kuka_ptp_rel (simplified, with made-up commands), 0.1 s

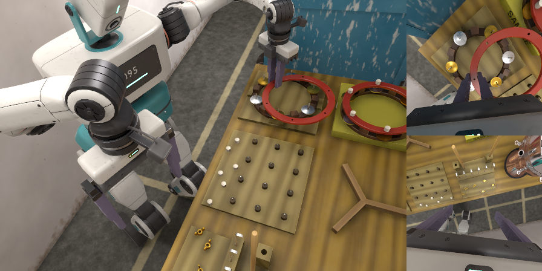R joints 140 29 -118 76 -49 101 -140, 470 -200 318, 0 0 -100, 0 -100 0, 128. L joints 113 93 -103 122 -86 99 -70, 326 423 88, 1 0 -100, 99 -17 1, 22. Torso joints 245. Base. Camera 782 -298 820, -50 41 -76, 72 69 -11

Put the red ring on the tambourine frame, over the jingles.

R: PTP_REL {A1 -0.06, A2 0.04, A3 -0.03, A4 0.17, A5 -0.04, A6 -0.15, A7 0.07}
L: PTP_REL {A1 2.27, A2 4.27, A3 -1.06, A4 1.08, A5 -0.76, A6 1.79, A7 -3.38}
L: GRIP(9.5)
SET_torso({t1 1.1})
